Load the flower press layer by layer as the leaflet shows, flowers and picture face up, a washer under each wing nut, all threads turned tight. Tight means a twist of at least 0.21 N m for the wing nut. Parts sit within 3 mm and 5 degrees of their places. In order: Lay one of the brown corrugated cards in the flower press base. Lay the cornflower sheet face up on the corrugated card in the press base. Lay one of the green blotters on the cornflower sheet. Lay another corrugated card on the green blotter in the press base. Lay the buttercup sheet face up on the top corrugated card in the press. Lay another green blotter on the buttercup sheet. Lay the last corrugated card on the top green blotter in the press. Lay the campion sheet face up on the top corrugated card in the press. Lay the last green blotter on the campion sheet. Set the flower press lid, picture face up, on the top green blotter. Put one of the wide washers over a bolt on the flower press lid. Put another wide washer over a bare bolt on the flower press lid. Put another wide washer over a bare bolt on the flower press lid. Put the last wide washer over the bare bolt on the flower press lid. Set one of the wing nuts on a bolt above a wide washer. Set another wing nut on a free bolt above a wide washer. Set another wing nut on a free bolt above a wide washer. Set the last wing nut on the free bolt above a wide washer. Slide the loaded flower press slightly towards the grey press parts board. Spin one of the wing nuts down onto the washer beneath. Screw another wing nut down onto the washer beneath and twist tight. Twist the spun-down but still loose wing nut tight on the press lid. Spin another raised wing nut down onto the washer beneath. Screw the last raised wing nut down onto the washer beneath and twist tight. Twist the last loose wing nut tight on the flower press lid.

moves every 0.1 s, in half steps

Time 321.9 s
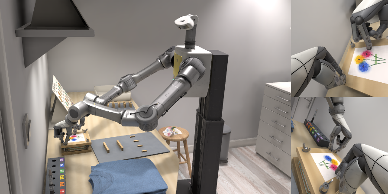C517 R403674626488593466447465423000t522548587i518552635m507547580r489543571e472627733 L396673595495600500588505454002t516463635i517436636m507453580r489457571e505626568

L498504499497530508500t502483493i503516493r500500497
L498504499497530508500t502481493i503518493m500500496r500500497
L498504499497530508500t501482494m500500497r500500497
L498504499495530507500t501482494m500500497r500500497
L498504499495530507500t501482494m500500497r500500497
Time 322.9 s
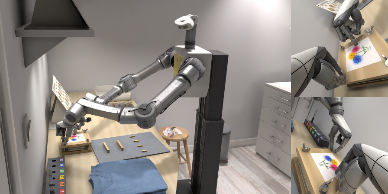C517 R403674626488593466447465423000t522548587i518552635m507547580r489543571e472627733 L396673595484599499562509422000t517461634i517437635m507452570r489456562e503622567

L498504499500504500500t501483494m500499497
L497504501494522504500t501483494r500498499
L499504502491540507500t500483494
L499504502488548511500t500483494
L499504502488548511500t500483494
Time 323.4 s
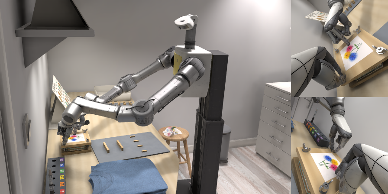C517 R403674626488593466447465423000t522548587i518552635m507547580r489543571e472627733 L396673595479598497541506409001t517461634i517437635m507451568r489453561e500620568

L499504502492532506500t500483494
Ri497514503 Lt500483494
Ri497515503 Lt500483494
Lt500483494
L498504499498504499500t500483494
L498504499494522498500t500483494
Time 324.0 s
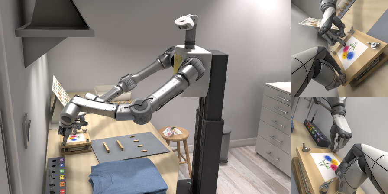C517 R403674626488593466447465423000t522548587i518552635m507547580r489543571e472627733 L396673595475597496527503404001t517461634i517437635m507451568r489453561e498618570

L497504501491540497500t500483494
L497504501489548496500t500483494
L497502501489546496500t500483494
L497502501491530497500t500483494
Lt500483494
